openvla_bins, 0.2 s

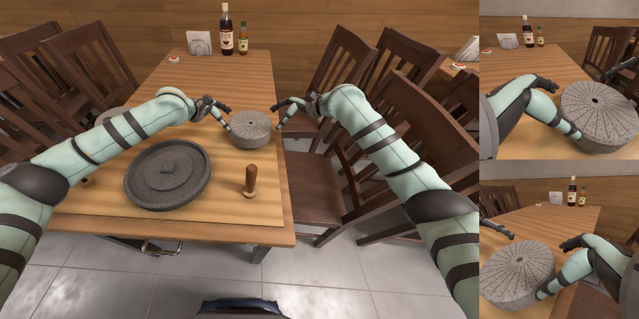R 122 -142 555, -71 46 53, -5 -78 62, 81, tips 13 -10 103, 18 89 104, 3 90 105. L -37 -135 552, 70 41 58, 5 78 -62, 81, tips 13 10 103, 18 -89 104, 3 -90 105. Base. Head 0 31. Camera 441, 0 -62 -78

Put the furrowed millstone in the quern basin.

125 140 144 128 126 126 255 128 128 128 128 128 128 128 128 128 127 142 141 128 127 125 255 128 128 128 128 128 128 128 128 128 128 128 128 128 128
